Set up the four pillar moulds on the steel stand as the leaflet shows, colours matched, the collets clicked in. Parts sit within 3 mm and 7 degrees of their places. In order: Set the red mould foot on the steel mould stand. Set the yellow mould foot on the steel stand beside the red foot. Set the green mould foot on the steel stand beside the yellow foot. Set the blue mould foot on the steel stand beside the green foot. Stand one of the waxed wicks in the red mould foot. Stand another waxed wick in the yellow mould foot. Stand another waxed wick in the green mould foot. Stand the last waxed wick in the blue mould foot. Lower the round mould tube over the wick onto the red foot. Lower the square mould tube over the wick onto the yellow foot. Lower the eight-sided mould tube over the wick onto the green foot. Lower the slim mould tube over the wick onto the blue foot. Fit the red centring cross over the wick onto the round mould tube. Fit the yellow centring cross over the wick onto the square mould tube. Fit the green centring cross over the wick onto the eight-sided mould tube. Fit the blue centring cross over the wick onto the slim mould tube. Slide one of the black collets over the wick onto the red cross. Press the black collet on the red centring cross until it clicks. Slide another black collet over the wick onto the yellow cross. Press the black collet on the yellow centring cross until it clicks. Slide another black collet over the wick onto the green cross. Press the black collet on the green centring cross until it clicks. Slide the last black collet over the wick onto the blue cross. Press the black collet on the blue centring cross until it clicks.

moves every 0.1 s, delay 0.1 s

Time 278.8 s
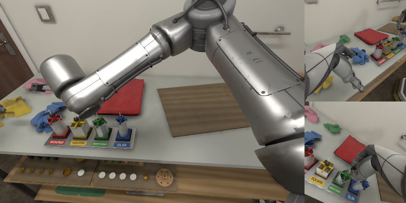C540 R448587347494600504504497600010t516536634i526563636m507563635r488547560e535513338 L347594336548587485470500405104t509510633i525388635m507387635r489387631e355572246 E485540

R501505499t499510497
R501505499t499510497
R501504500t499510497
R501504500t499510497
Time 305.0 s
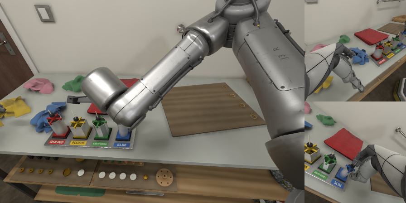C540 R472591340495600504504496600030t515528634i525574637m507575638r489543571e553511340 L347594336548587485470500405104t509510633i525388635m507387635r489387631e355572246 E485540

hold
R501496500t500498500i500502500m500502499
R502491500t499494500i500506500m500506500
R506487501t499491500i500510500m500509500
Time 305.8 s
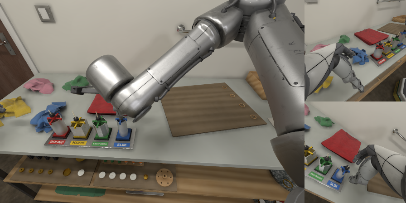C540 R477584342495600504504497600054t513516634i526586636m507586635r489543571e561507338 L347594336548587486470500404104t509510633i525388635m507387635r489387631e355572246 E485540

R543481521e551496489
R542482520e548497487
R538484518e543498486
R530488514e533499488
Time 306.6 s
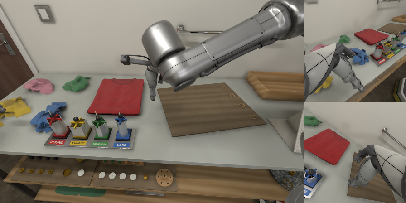C540 R503572356495600503504497600068t512509634i526593636m507593635r489543571e593504328 L347594336548587486470500405104t509510633i525388635m507387635r489387631e354572246 E485540

hold
hold
hold
hold
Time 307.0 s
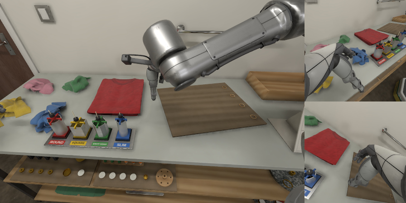C540 R503572356495600504504497600068t512509634i526593636m507593635r489543571e593504328 L347594336548587485470500405104t509510633i525388635m507387635r489387631e354572246 E485540

hold
hold
hold
hold
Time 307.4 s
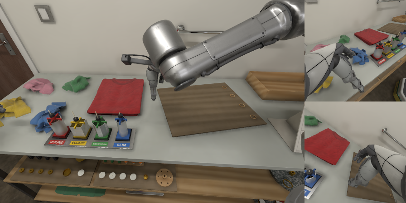C540 R503572356495600504504497600068t512509634i526593636m507593635r489543571e593504328 L347594336548587485470500405104t509510633i525388635m507387635r489387631e354572246 E485540

hold
hold
hold
hold
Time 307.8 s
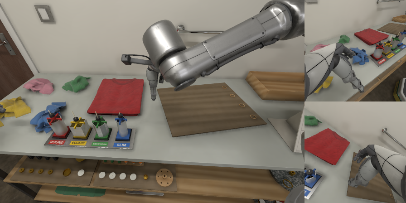C540 R503572356495600504504497600068t512509634i526593636m507593635r489543571e593504328 L347594336548587485470500404104t509510633i525388635m507387635r489387631e354572246 E485540

done
